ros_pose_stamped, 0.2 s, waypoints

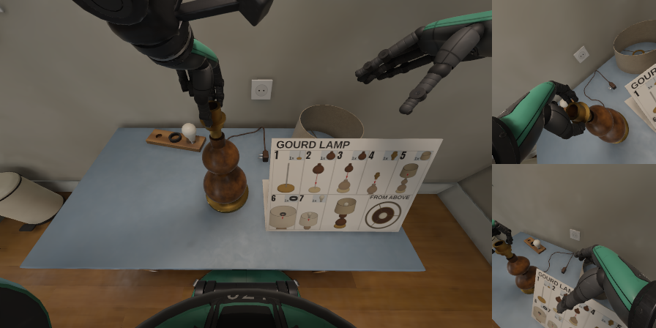R 421 -241 401, -11 57 -82, 99 17 -1, 96, tips 15 -12 123, 21 106 124, 4 106 125, -13 107 122, -28 104 102. L 419 68 356, -1 -1 -100, -100 10 1, 46, tips 15 -17 125, 24 -77 125, 6 -77 125, -10 -40 66, -22 -39 59. Base. Head 0 45. Camera 141 0 550, 60 0 -80, 0 -100 0
right_pose: {position: {x: 0.4215, y: -0.2410, z: 0.4005}, orientation: {x: -0.615, y: -0.728, z: -0.191, w: 0.235}}
right_gripper: {position: 0.0960}
right_thumb: {thumb_x: 0.0150, thumb_y: -0.0121, thumb_z: 0.1231}
right_index: {index_x: 0.0211, index_y: 0.1057, index_z: 0.1242}
right_middle: {middle_x: 0.0040, middle_y: 0.1063, middle_z: 0.1253}
right_ring: {ring_x: -0.0125, ring_y: 0.1067, ring_z: 0.1216}
right_little: {little_x: -0.0281, little_y: 0.1044, little_z: 0.1022}
left_pose: {position: {x: 0.4191, y: 0.0677, z: 0.3560}, orientation: {x: 0.672, y: -0.741, z: 0.000, w: 0.006}}
left_gripper: {position: 0.0457}
left_thumb: {thumb_x: 0.0153, thumb_y: -0.0166, thumb_z: 0.1248}
left_index: {index_x: 0.0243, index_y: -0.0772, index_z: 0.1253}
left_middle: {middle_x: 0.0061, middle_y: -0.0773, middle_z: 0.1253}
left_ring: {ring_x: -0.0096, ring_y: -0.0404, ring_z: 0.0655}
left_little: {little_x: -0.0217, little_y: -0.0395, little_z: 0.0590}
base: {forward: 0.0000, left: 0.0000, turn_left: 0.000}
head: {pan: 0.001, tilt: 0.785}

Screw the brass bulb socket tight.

right_pose: {position: {x: 0.4222, y: -0.2407, z: 0.4005}, orientation: {x: -0.616, y: -0.727, z: -0.191, w: 0.235}}
right_thumb: {thumb_x: 0.0149, thumb_y: -0.0120, thumb_z: 0.1231}
left_pose: {position: {x: 0.4202, y: 0.0673, z: 0.3562}, orientation: {x: 0.790, y: -0.612, z: 0.000, w: 0.000}}
left_gripper: {position: 0.0456}
left_thumb: {thumb_x: 0.0156, thumb_y: -0.0165, thumb_z: 0.1247}
left_index: {index_x: 0.0243, index_y: -0.0773, index_z: 0.1253}
left_middle: {middle_x: 0.0061, middle_y: -0.0769, middle_z: 0.1253}
left_ring: {ring_x: -0.0097, ring_y: -0.0405, ring_z: 0.0660}
left_little: {little_x: -0.0216, little_y: -0.0396, little_z: 0.0589}
base: {forward: 0.0000, left: -0.0001, turn_left: 0.000}
